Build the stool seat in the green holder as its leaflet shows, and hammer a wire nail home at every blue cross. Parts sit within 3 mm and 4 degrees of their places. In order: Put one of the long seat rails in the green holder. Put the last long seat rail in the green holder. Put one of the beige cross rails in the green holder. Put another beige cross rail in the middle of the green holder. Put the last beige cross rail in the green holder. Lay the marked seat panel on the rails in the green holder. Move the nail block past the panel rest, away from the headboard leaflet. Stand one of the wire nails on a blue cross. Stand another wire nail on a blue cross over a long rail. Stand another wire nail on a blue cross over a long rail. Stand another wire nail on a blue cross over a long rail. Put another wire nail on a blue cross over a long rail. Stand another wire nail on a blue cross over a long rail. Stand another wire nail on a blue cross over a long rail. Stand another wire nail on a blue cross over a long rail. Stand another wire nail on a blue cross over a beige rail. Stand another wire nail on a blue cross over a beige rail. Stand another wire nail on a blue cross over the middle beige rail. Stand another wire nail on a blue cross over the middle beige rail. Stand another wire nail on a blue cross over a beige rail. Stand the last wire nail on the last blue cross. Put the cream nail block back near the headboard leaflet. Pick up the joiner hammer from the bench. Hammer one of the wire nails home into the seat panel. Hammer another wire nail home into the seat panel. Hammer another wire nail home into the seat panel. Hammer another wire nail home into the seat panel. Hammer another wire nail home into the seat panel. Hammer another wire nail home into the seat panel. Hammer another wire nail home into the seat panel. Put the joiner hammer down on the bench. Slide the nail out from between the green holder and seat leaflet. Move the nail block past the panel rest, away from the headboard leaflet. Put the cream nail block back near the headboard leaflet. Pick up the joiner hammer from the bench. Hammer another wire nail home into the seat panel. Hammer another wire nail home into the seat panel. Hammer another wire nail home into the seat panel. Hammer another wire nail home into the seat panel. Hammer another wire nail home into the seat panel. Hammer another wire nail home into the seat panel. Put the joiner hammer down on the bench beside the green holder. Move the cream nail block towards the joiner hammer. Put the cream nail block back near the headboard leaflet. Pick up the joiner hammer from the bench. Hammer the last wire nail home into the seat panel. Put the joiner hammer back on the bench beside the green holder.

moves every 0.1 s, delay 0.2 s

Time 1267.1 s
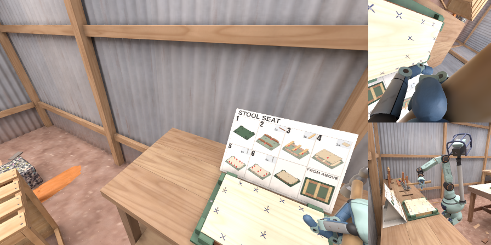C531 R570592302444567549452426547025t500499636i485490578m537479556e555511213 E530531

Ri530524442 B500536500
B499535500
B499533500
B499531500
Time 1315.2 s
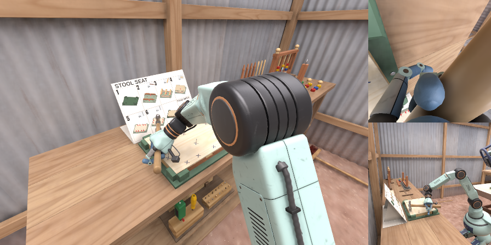C532 R461607358433571479430430486025t500499636i486490578m537478557e525522297 E462532

R485566504478511500500
R509459502511492500500
R516437493511487500500
R495527498486505501500
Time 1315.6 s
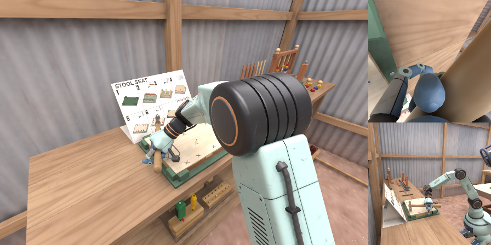C532 R460608359433571478430430488025t500499636i486490578m537478559e525523298 E462532

R483575502475513500500
R502484502504497500500
R518430494515486500500
R500505499491501501500m443528463
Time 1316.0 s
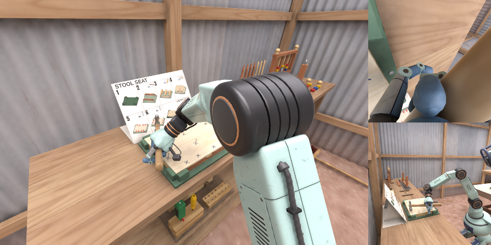C532 R461607358433570474430429489025t500499636i486490577m537478558e524523300 E462532

R483580502473514500500
R497509503496501500500
R519425495518486499500
R504484498497497501500
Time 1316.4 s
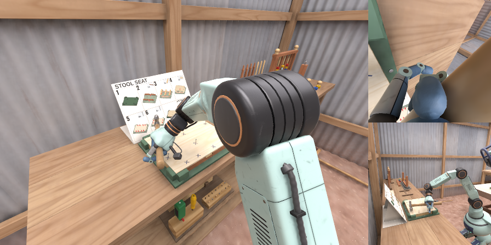C532 R460608359432570476431429490025t500499636i485490577m537478559e524524300 E462532

R484578501472514501500
R492532503488505501500
R518425498519486500500
R508465497502493501500
